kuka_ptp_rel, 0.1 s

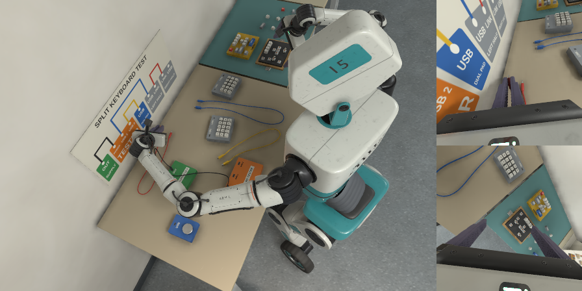R joints 84 55 -59 117 -103 103 -8, 488 -261 980, 41 -2 -91, 81 -45 37, 128. L joints 65 51 -56 61 -76 60 -59, 676 328 861, 51 -54 -67, -79 -60 -12, 8. Torso joints 273. Base. Camera -163 544 2017, 43 -25 -87, -69 -71 -14

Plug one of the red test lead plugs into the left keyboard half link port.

R: PTP_REL {A1 0.00, A2 -0.09, A3 -0.04, A4 -0.04, A5 -0.05, A6 0.03, A7 0.03}
L: PTP_REL {A1 3.42, A2 0.19, A3 -2.81, A4 4.73, A5 -5.95, A6 2.01, A7 1.37}
L: GRIP(0.0)
